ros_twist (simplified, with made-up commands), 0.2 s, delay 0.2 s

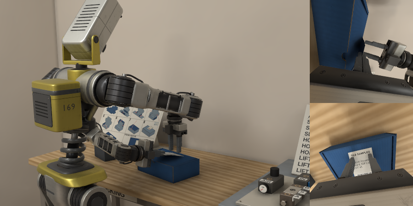R 488 -14 104, -1 0 -100, -2 -100 0, 40. L 408 -13 101, 98 -1 -21, 21 0 98, 0. Base. Camera -741 -1299 617, 65 74 -17, 75 -66 -2

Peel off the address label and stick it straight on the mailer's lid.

right_twist: {linear: {x: -0.001, y: 0.000, z: -0.025}, angular: {x: 0.00, y: 0.00, z: 0.00}}
right_gripper: {position: 0.040}
left_twist: {linear: {x: 0.000, y: 0.001, z: -0.004}, angular: {x: 0.00, y: 0.00, z: 0.00}}
left_gripper: {position: 0.000}
cmd_vel: {linear: {x: 0.000, y: 0.000}, angular: {z: 0.00}}
